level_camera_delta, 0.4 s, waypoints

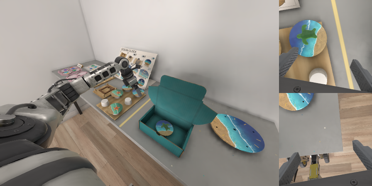R 418 183 0, 9 98 15, 83 0 -55, 104. L -23 357 517, 34 93 15, 45 -2 -89, 104. Base. Camera 451, 0 59 81, 100 0 0

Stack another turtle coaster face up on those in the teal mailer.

R500500500 L498503555501511500500 B500500500
